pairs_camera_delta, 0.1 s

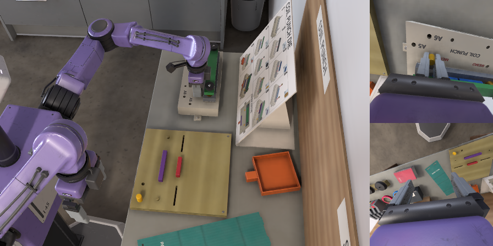R -205 159 882, 6 58 82, 23 -80 55, 94. L 46 -114 1444, 5 59 81, 11 -81 58, 16. Base. Camera 1148, -6 -59 -81

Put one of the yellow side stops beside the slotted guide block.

R: position x=+0 y=+0 z=+0 | L: position x=+0 y=+0 z=+0 grip=+14 | base forward=+0 left=+0 turn_left=+0.0
